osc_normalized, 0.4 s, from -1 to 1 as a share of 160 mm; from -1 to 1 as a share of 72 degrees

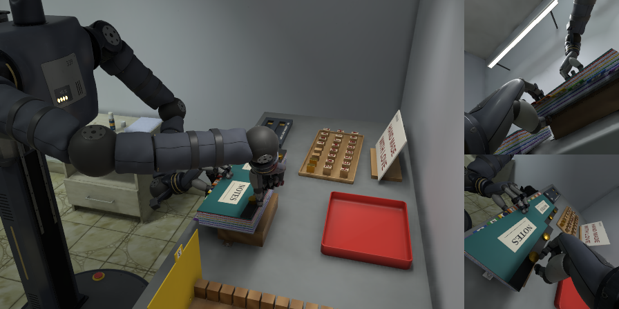R 632 1 887, 2 0 -100, -12 99 0, 3, tips 15 35 123, 15 62 124, 6 43 68, -10 41 62, -21 40 55. L 503 114 847, 98 2 -19, -19 -1 -98, 34, tips 15 -21 124, 23 -70 125, 7 -70 124, -11 -43 55, -22 -42 51. Base. Camera 846 -817 1433, -29 84 -45, 95 32 -2

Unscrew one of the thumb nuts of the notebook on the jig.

[0.002, -0.001, 0.000, -0.002, 0.002, -0.370, 0.64, 0.000, -0.009, 0.000, 0.000, 0.034, 0.010, 0.000, 0.000, 0.008, 0.000, -0.001, 0.007, 0.000, -0.004, 0.011, 0.000, 0.000, 0.000, 0.000, 0.000, 0.000, 0.59, 0.003, -0.003, -0.006, 0.000, 0.000, 0.000, 0.000, 0.007, -0.004, 0.000, 0.000, 0.000, 0.000, 0.000, 0.000, -0.001, 0.000, -0.001]
